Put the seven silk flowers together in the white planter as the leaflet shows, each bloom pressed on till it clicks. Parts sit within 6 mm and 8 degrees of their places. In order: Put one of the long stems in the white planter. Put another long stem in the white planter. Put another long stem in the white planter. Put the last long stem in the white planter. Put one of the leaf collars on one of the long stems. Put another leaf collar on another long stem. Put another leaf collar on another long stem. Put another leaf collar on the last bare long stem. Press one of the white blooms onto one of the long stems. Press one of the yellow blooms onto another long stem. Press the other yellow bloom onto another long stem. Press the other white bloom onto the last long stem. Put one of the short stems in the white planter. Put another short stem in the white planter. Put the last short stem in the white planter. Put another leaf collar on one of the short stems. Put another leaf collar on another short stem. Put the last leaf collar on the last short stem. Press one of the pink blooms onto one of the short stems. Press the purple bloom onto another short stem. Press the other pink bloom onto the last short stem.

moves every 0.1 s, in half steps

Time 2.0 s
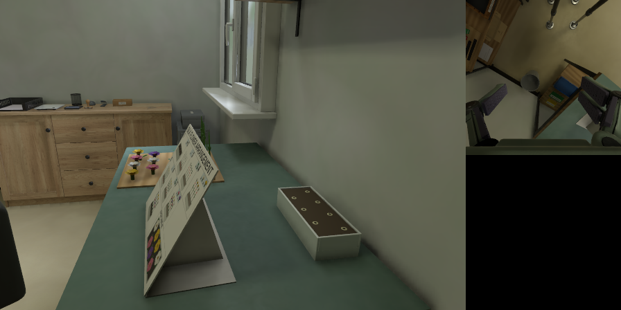C518 R470552265500600500427500569120e436534194

hold
R500494500
R500480500e500482500
R500464500e500464500
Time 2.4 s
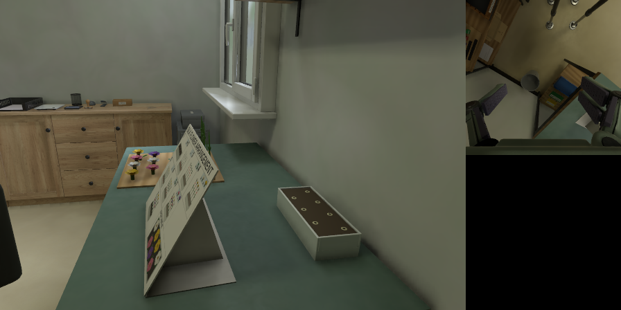C518 R470549265500600500427500569120e436532194

R500456500e500456500
R500454500e500456500
R500460500e500458500
R500474500e500470497
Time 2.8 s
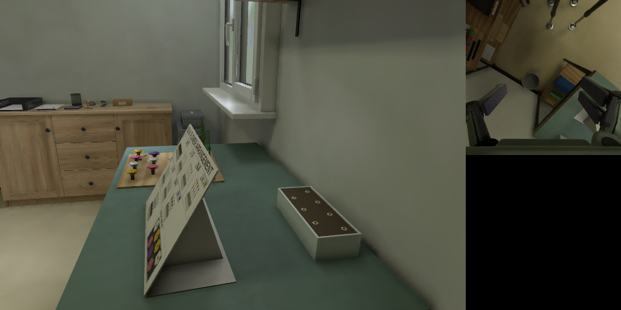C518 R470540265500600500427500569120e436523194

hold
hold
hold
hold
hold
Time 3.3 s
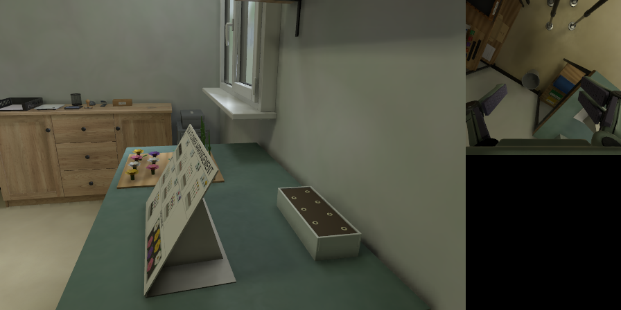C518 R470539265500600500427500569120e436521194

R493502510498508501500
R486504525497518502460
R480506534497524502460e509482516
R486504522500516503460
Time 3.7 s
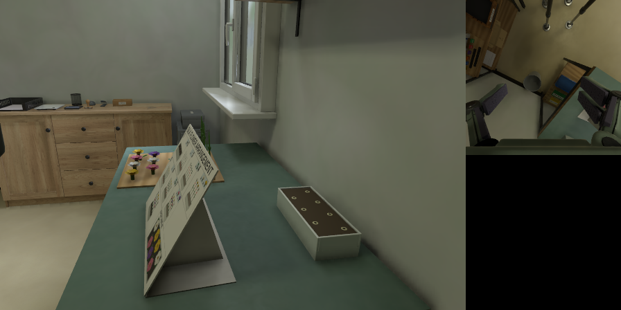C518 R468540269499600499434500575119e437518196

R495500506501504502460
R499500498501500502460
R500500500500500500460
R502500499500500500460
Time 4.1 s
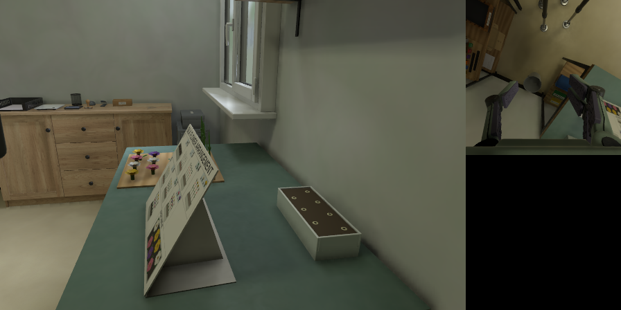C518 R467540271498600499437500578084e437518196

R500500500500500500460
R500500500500500500460
R500500500500500500464
hold
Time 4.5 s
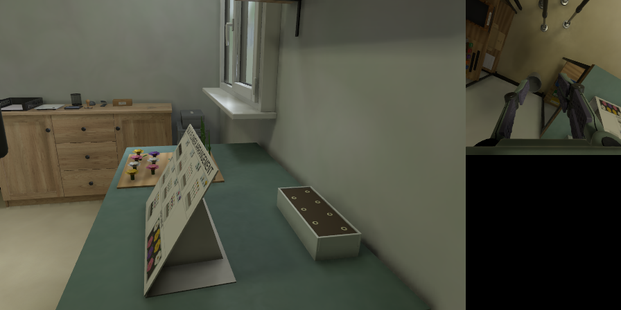C518 R467540271498600499437500578048e437518196

hold
hold
R497508507
R496520515
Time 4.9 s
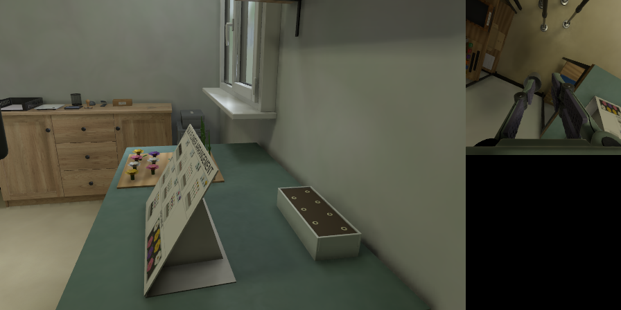C518 R467541271498600499437500578030e438518196

R493540527
R489556540e516506508
R483570552498506501500e521498515
R479576560500518503500e528496524
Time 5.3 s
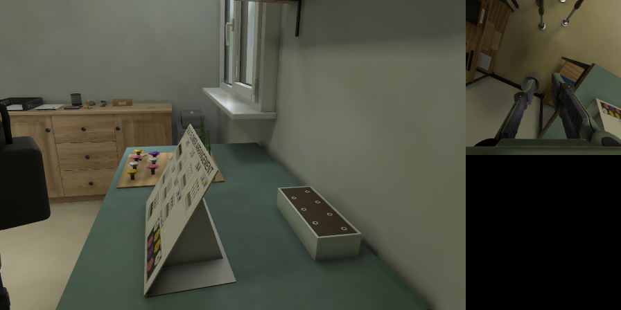C518 R464553279498600498439500579030e441519198

R473570569497540507500e546500536
R465560577495560511500e559502551
R458540585497568512500e568512560
R448524589498572511500e560506563
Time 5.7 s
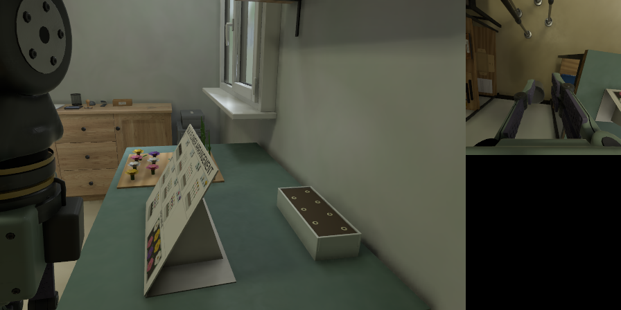C518 R457566296490599497474500596030e453520209

R444508590499572513500e555506562
R438498592502572513500e553512563
R440494591505572514500e544514557
R442492591508572514500e541518557
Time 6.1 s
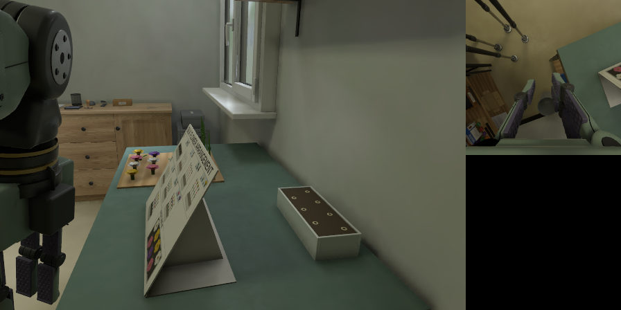C518 R444566315481598505526501596030e464521223

R441490592508572514500e534512554
R441492589509570513500e530510555
R441492592513572511500e528508559
R444490593514572509500e520496562
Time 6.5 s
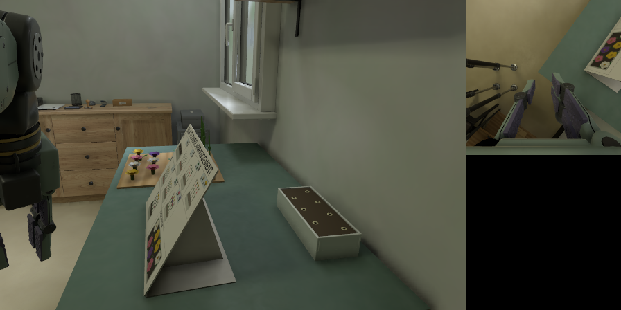C518 R433565332479596519567500574030e471522236

R442492591513572508500e517488571
R442492591515572507500e515486585
R442490591516570505500e509480597
R444490593517570503500e499472614
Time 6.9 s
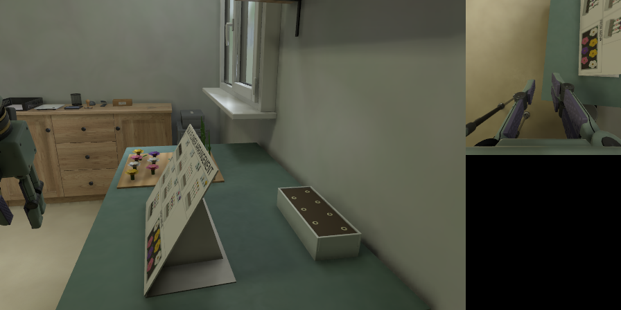C518 R418563354491592538597500523030e473518256

R445490591517572500500e485466632
R445490591518572497500e469466648
R444490593516572495500e452470663
R444490590516572495500e434480669
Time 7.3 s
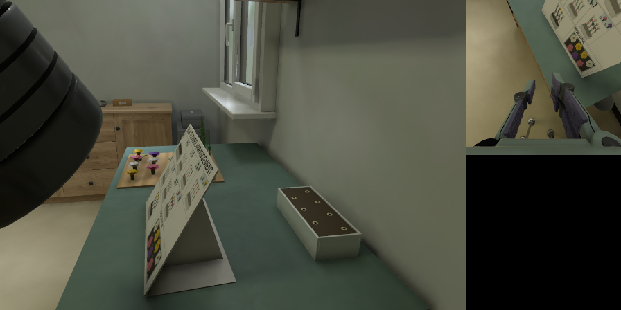C518 R406562374515587546595499470030e466511288

R452490577514564495500e430496649
R459490567513554493500e431508629
R471494548508538494500e444510590
R480496530506524495500e461508555
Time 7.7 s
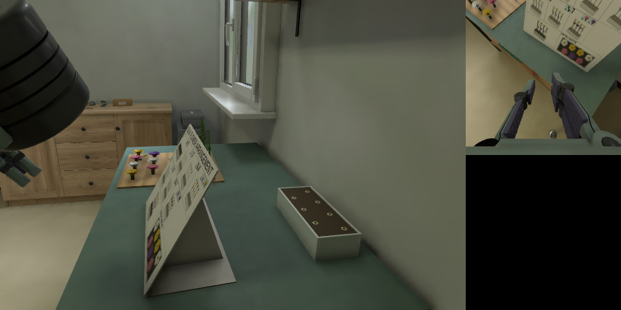C518 R397561388536583542576500435030e452511315

R492496513e483506525
hold
R503500500500500500500
hold
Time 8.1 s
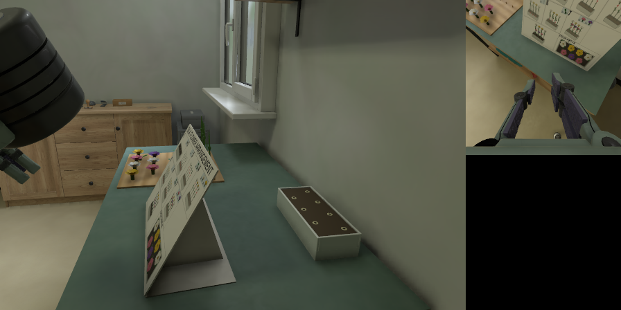C518 R396560389539582542573500432030e450512318

R500500500
B500501499
B501503498
B502506497
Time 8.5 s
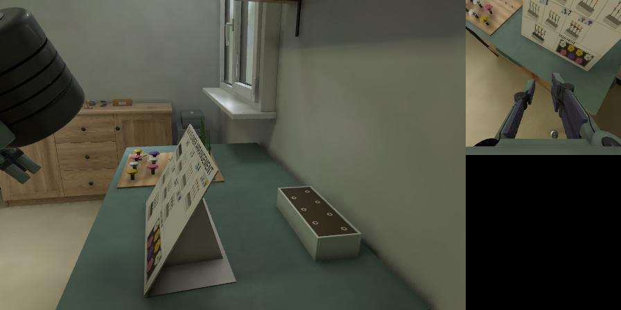C518 R396560390539582542573500432030e450512318

B503509496
B504512495
B505514494
B506516493
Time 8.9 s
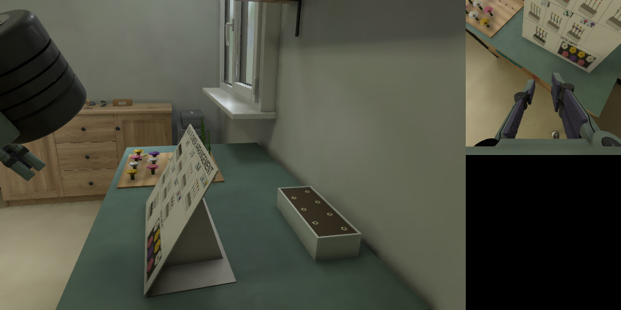C518 R396560394540582541572500431030e449512321

B507518491
B508520490
B508523489
B509525488
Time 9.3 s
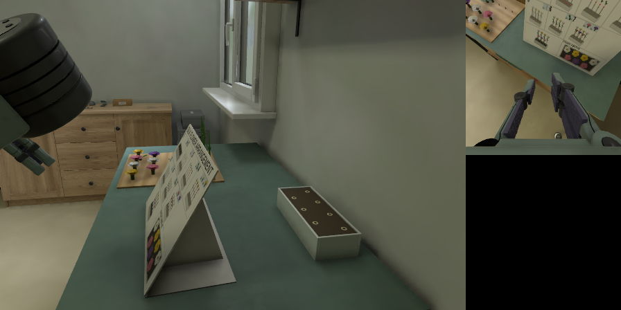C518 R397560402541582540570500428030e448512327

B510527487
B511529486
B512531485
B512533484
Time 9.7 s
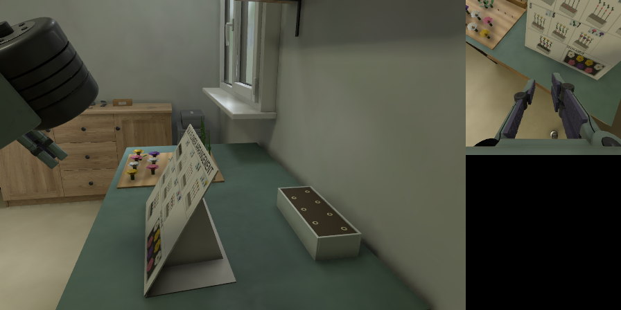C518 R399560412543582538567500425030e446512335

B512534484
B513536483
B515538482
B515539481
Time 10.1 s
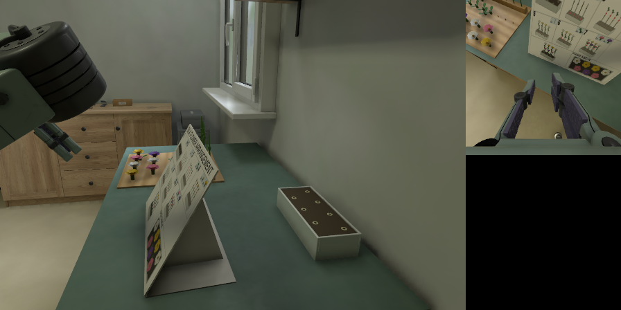C518 R401560425545582536563500422030e445512345

B515541480
B515541480
B516542480
B516543480
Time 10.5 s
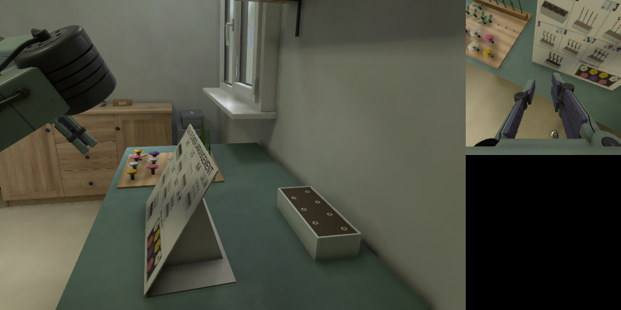C518 R405560437546582533558500419030e444512356

B517544479
B517544478
B517545478
B517546478
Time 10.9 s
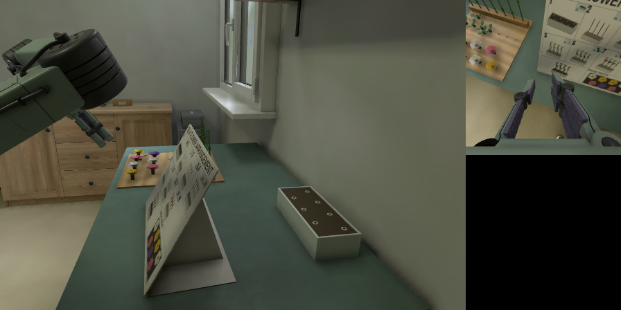C518 R411560454549582530552500415030e443512369

B517546478
B517546478
B518546478
B517545478
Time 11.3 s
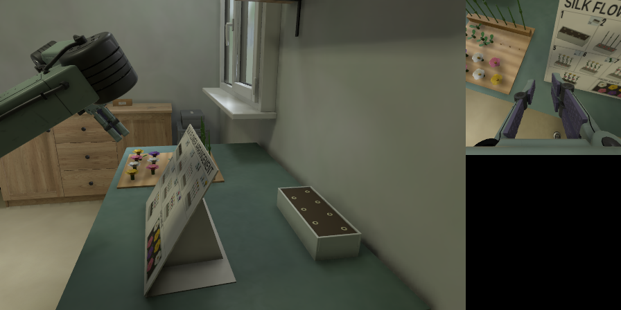C518 R417560469551582526546500411030e444512382

B517545478
B517545479
B517544479
B517544479
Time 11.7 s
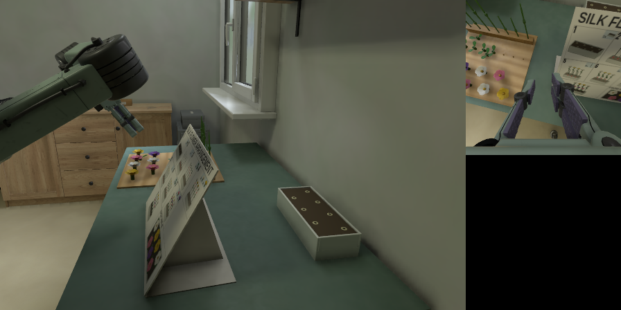C518 R423560481552582524541500409030e445512394

B516543479
B515541481
B515540481
B515539481
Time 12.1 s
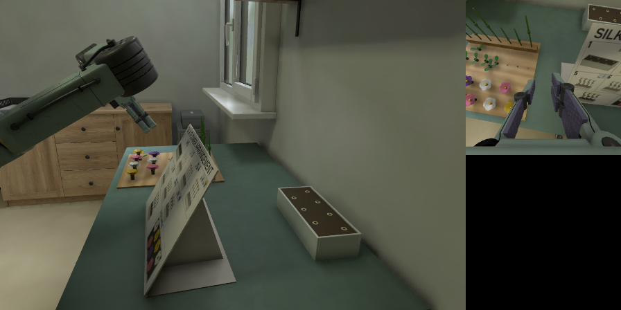C518 R431560495554582520535500406030e447512406

B514538481
B513536483
B513535483
B513533484
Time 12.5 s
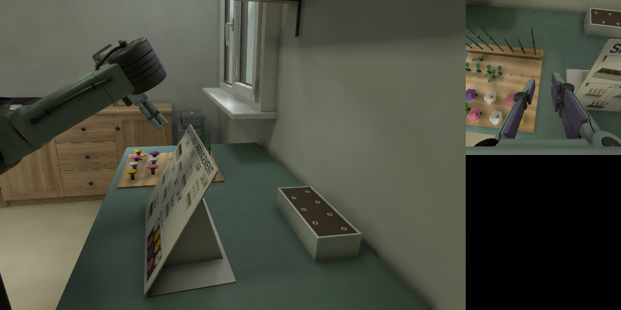C518 R438560506555582517530500405030e450512416

B512532485
B511530486
B510527487
B509525488
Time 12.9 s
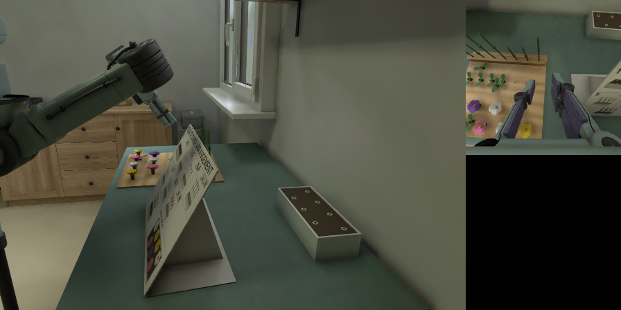C518 R444560514555582515526500404030e452512424

B508524488
B508522489
B507519491
B506517492
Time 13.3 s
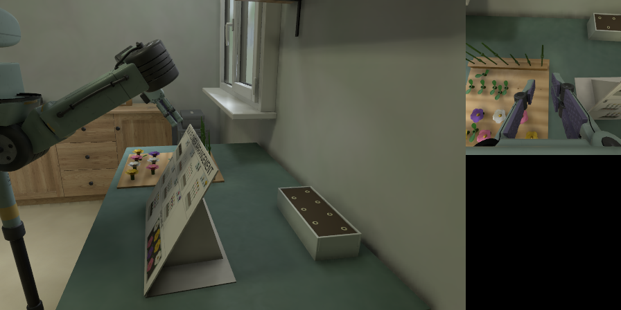C518 R449560520556582513523500403030e454512430

B505514493
B504512495
B503509496
B503507497
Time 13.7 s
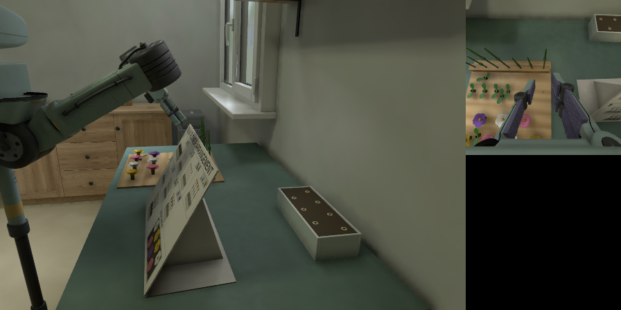C518 R451560523556582512522500402030e455512433

B502505498
hold
hold
hold
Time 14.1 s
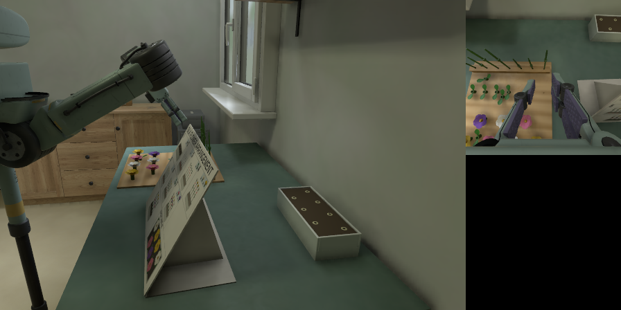C518 R451560524556582512521500402030e455512434

hold
hold
R504504499500496500500e508512496
R511508498500492500500e516528491
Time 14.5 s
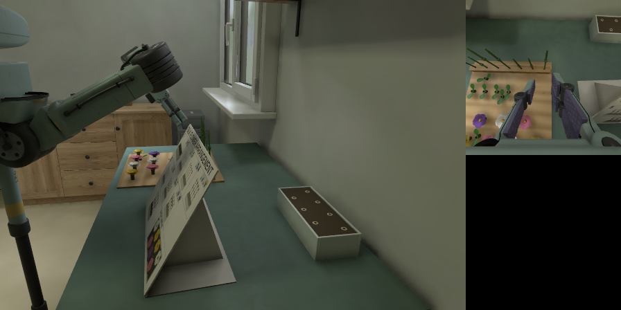C518 R452561524556582513523500403030e456513434

R520514496500486500500e522542480
R528518497500478500500e523544465
R538524494500470500500
R542528494500466500500
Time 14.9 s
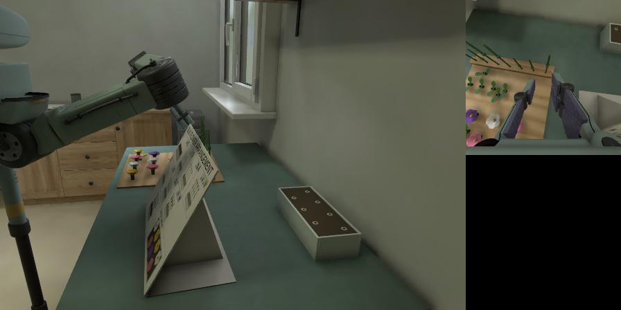C518 R459565523552582523540500409030e460522427

R545530492500466500500
R543530492502466501500
R538526494502470501500
R532522494500476500500
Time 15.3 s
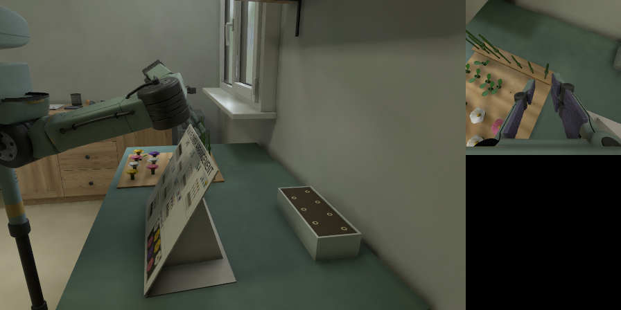C518 R468571522545582535561500421030e463531414

R523514495501482498500
R513508498500490500500
R506504500500494500500
hold
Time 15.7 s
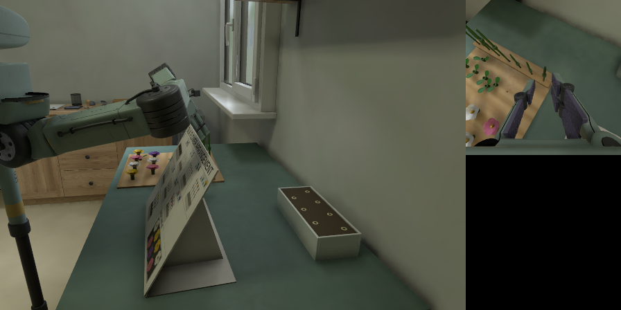C518 R471573521543582538566500425030e463535410

R501502498
hold
R500500500
hold
R501502503
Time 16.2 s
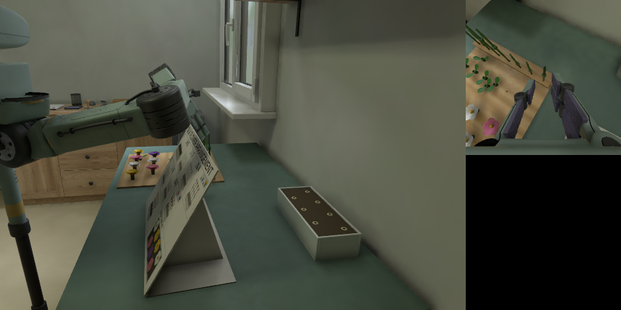C518 R471573521543582538567500425030e463535410

R505508504
R511516510
R518524517
R523530521
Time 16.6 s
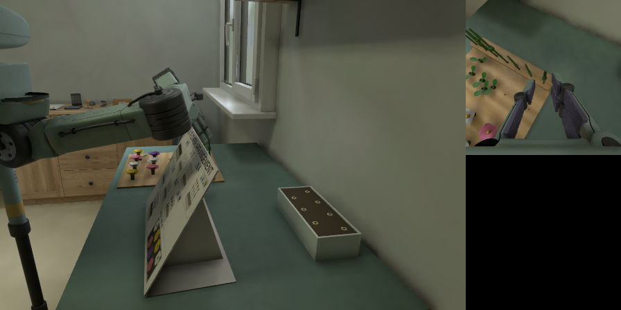C518 R474577524543582538567500425030e464537412

R525530519
R523524519
R518520515
R513516511
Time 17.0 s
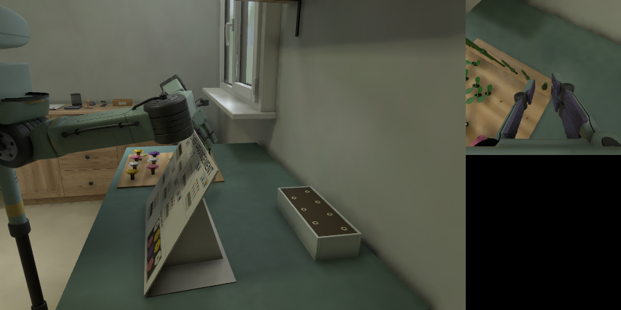C518 R478582528543582538567500425030e465540415

R508508507
hold
R500500500
R500500500500500500470
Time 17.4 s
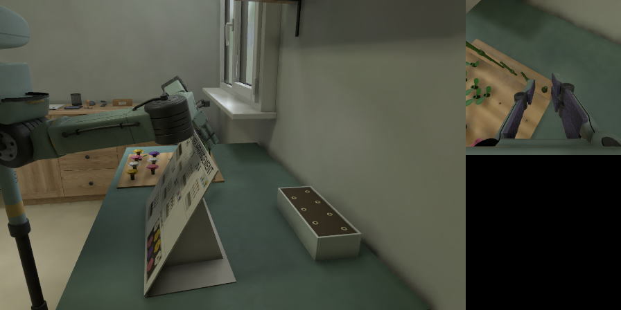C518 R479583528543582538567500425030e465540416

hold
hold
hold
hold
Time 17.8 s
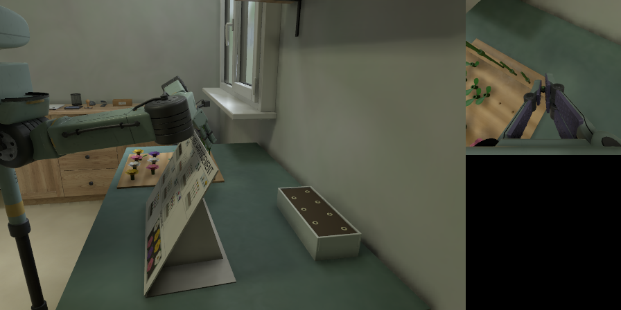C518 R479583528543582538567500425006e465540416

hold
hold
hold
hold
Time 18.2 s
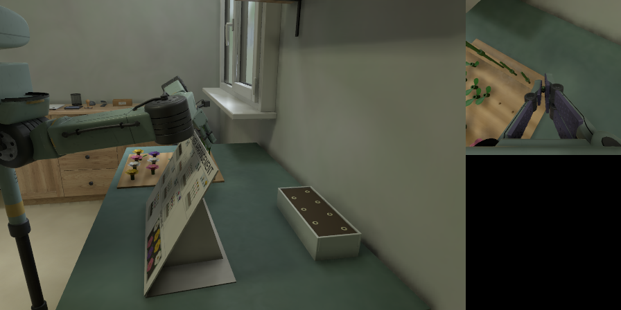C518 R479583528543582538567500425004e465540416

hold
R500488500
R500474500
R500462500
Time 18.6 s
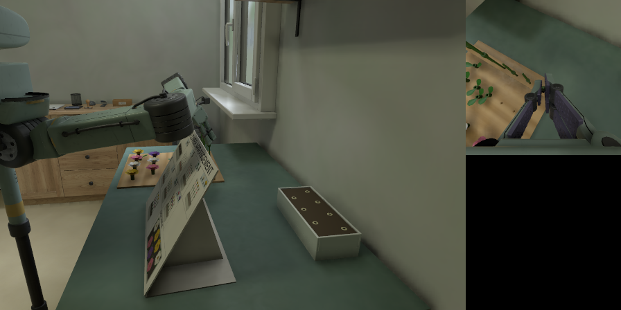C518 R479580528543582538567500425004e465539416

R500456500
R503450497
R507454492
R522466480500502500500
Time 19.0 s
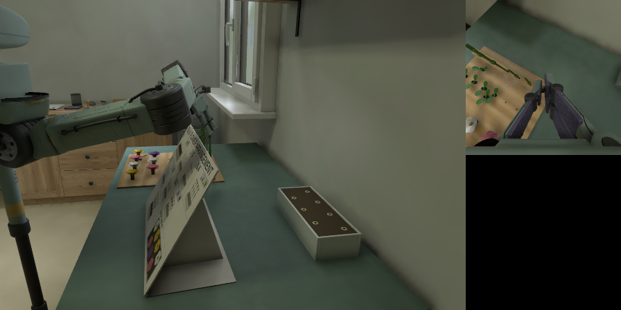C518 R480569527543582538567500425004e464534415

R538480463500504500500
R557490446499508502500
R570494433499510502500
R577496425499514502500
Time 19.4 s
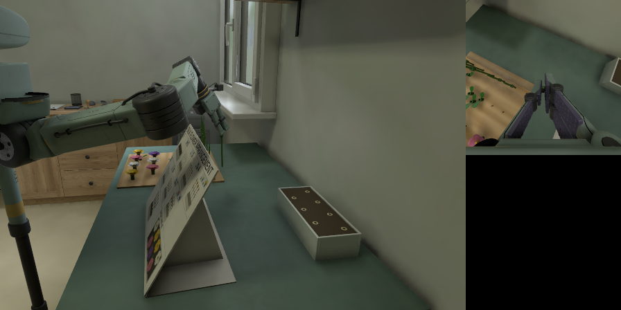C518 R493567515544583535562500421004e463535406

R577496423497516501500
R577494425497518501500
R578494423497518501500
R577494423497518501500
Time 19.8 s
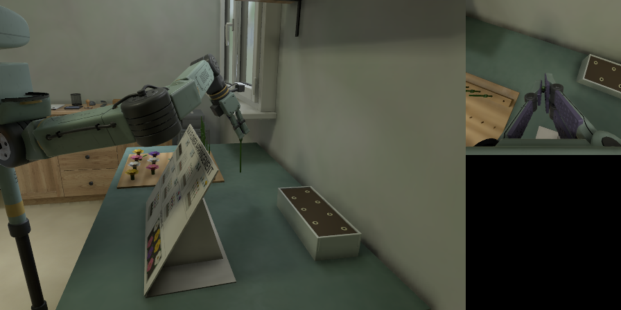C518 R510566498547584528551500414004e460535396

R577494425499516502500
R577494425499514502500
R576494427499510502500
R570494433498506499500
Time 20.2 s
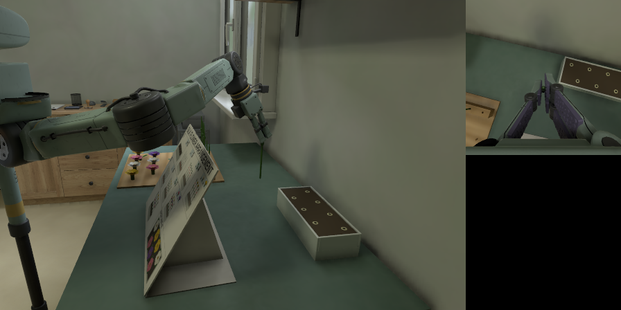C518 R527565482547585523543501410004e458536391

R558496442e497514484
R539498461
R525498477
R512498489
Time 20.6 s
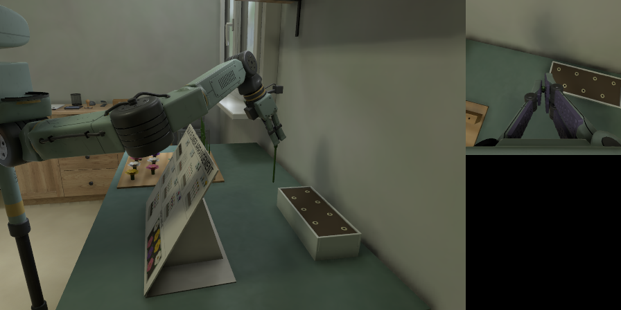C518 R535564475548585523543500410004e458538388

hold
R501500498
hold
hold
hold
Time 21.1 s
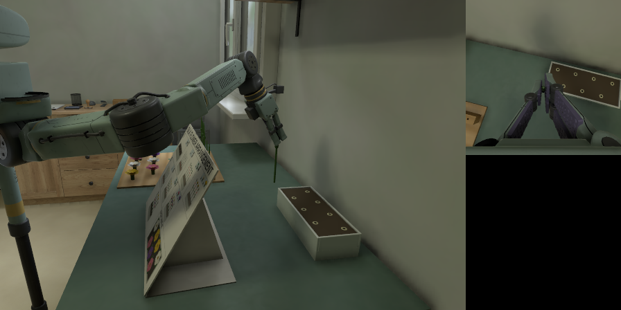C518 R535564474548585522543500410004e458538388

Re496486499
Re489462496
Re484450497
R500498500502500501500e484448499
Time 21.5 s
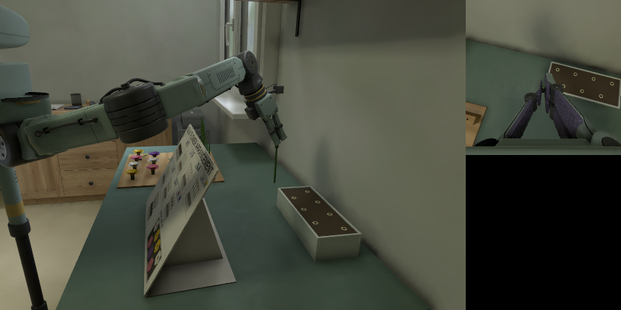C518 R535564474549585522543499409004e456532388

Re483448500
hold
hold
hold
